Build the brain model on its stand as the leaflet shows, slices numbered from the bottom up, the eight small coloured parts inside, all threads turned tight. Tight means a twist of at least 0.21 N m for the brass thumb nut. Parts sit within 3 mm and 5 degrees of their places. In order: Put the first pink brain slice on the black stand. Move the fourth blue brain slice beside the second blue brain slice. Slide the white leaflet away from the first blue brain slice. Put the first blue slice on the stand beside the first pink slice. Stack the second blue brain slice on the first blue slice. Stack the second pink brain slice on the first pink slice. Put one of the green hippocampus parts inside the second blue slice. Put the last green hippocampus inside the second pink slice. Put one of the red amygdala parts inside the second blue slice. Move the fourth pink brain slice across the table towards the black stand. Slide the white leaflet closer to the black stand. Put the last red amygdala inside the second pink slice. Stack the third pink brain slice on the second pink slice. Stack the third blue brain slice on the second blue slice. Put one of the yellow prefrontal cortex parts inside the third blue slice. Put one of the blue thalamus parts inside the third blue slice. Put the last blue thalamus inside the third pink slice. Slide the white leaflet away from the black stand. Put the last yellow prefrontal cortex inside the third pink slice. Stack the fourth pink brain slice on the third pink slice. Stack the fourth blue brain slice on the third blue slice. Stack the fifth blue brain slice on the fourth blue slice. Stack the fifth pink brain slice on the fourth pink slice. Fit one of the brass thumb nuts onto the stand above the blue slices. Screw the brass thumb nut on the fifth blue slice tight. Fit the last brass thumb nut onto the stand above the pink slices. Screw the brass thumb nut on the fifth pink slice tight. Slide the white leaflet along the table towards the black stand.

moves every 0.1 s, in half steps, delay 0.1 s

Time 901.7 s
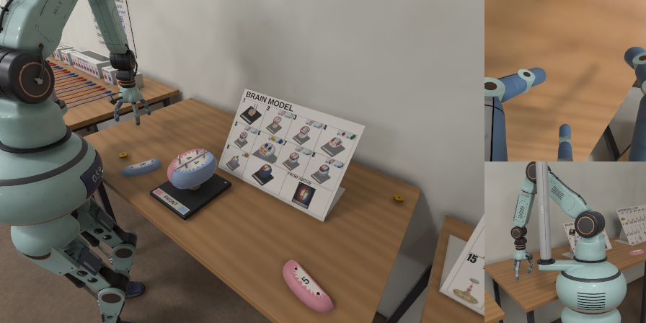C535 R392635511499600500447500585111t500466646i568539647m432539647e391494475

hold
B500498500
B501494500
B502490500
B504486500
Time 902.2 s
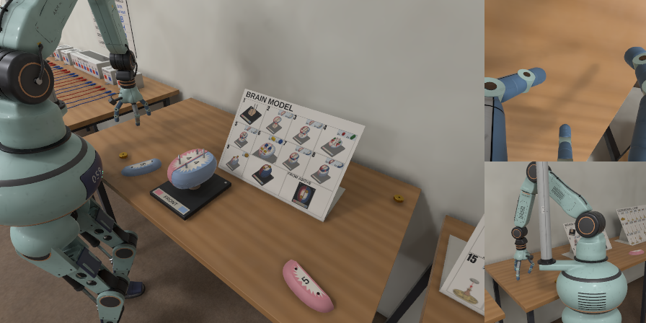C535 R392636510499600500447500585111t500466646i568539647m432539647e392494474

B504482500
B505478500
B506475500
B506472500
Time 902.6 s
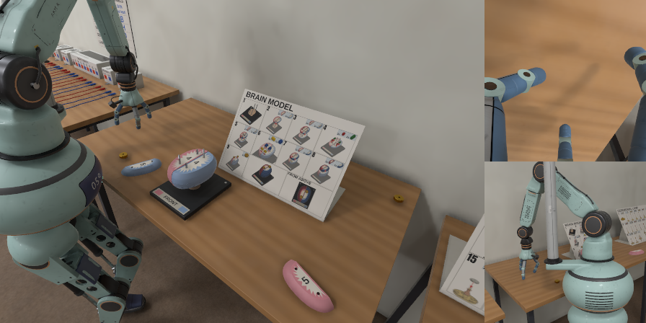C535 R396635502499600500447500585111t500466646i568539647m432539647e394494467

B507469500
B507467500
B508465500
B508464500
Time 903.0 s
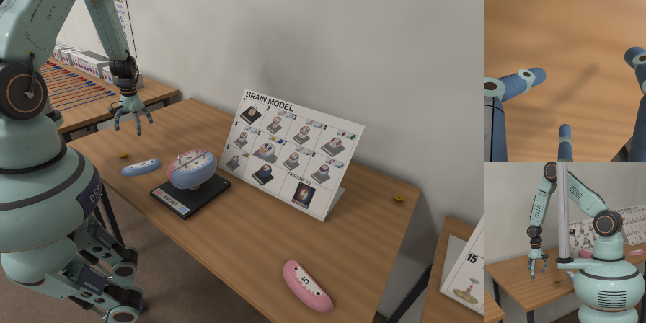C535 R401635487499600500447500585111t500466646i568539647m432539647e400494450

B508463500
B508462500
B509461500
B509462500
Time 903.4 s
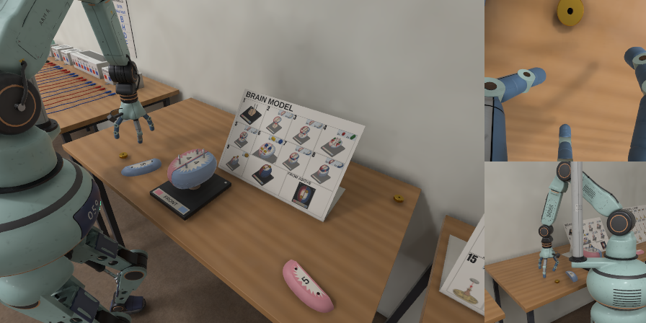C535 R407635471499600500447500585111t500466646i568539647m432539647e406494434

B508463500
B508464500
B508466501
B507468501
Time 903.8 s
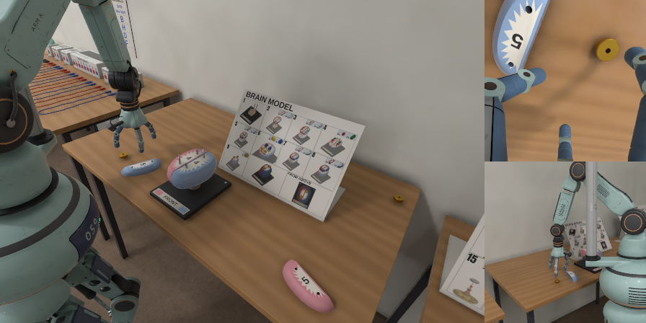C535 R412635457499600500447500585111t500466646i568539647m432539647e411494423

B506470500
B506473500
B506476500
B505480500
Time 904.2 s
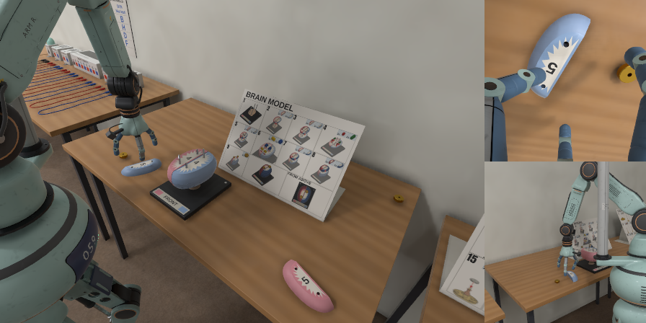C535 R416635445499600500447500585111t500466646i568539647m432539647e415494410

B503483500
B502487500
B502491500
hold
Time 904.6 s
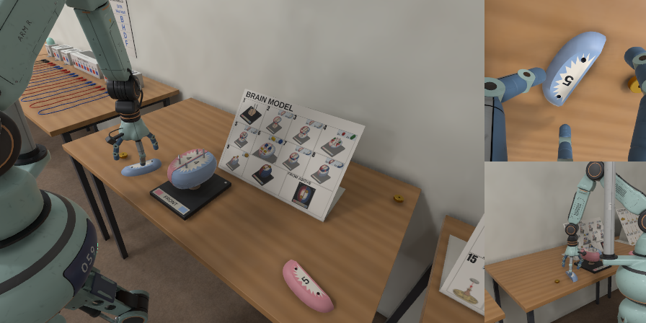C535 R419635438499600500447500585111t500466646i568539647m432539647e418494402

hold
hold
hold
hold
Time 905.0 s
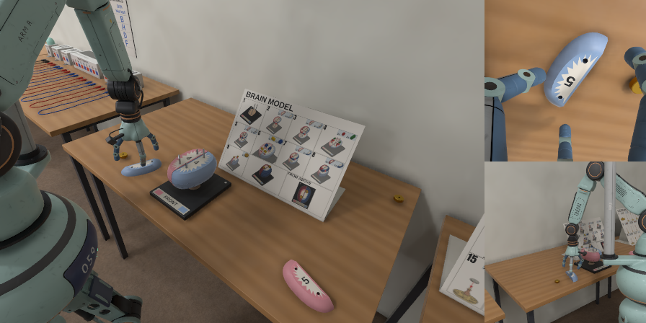C535 R419635439499600500447500585111t500466646i568539647m432539647e418494402

hold
hold
hold
R501526501500498500500
R504550504
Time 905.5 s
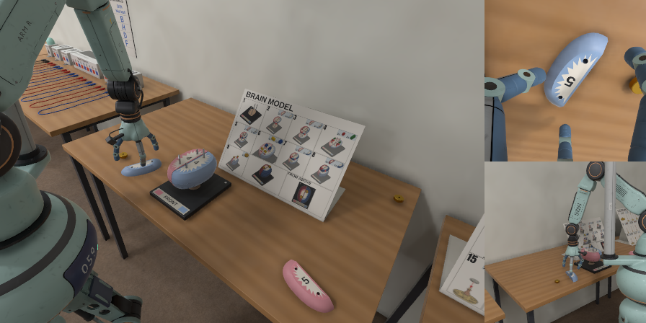C535 R419635439499600500447500585111t500466646i568539647m432539647e418494402

R503554505500498500500
R500544503
R499526499
hold
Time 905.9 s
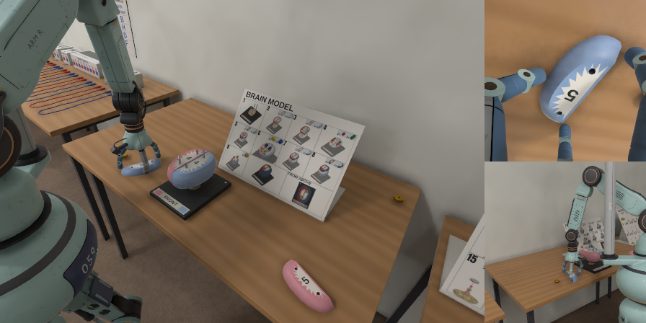C535 R419646439499600499446500584111t500466646i568539647m432539647e420502408

Rt500501500
Rt500504498
Rt500508498i497498500m503498500
Rt500514499
